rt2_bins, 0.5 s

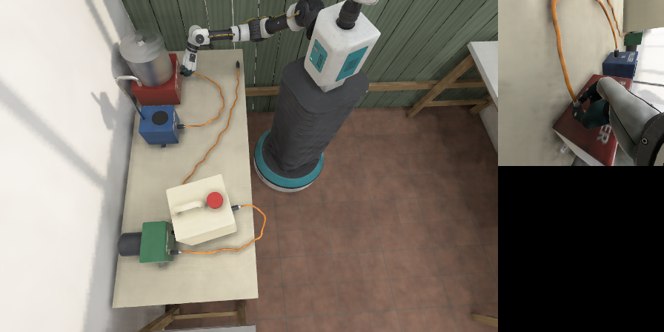R 530 -509 876, 53 -34 -77, 29 93 -21, 3, tips 19 36 123, 16 64 126, 6 45 63, -10 43 56, -22 42 51. Base. Camera 685 547 2021, -18 -31 -93, -89 46 2

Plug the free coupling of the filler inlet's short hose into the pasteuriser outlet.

0 134 126 129 128 127 140 255 128 128 128 128 128 128 128 128 128 128 128 128 128 128 128 128 128 128
